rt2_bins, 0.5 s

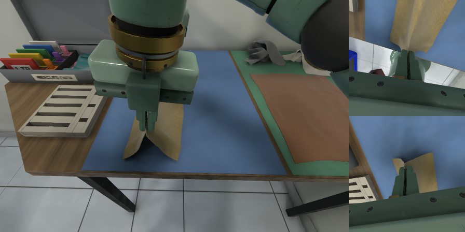R 696 38 102, 13 13 -98, 0 -99 -13, 2. L 460 46 104, 0 15 -99, 1 -99 -15, 2. Base. Head 0 49. Camera 307 0 296, 66 0 -75, 0 -100 0

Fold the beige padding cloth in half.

0 128 151 152 146 123 126 255 127 149 153 146 129 128 255 128 128 128 128 128
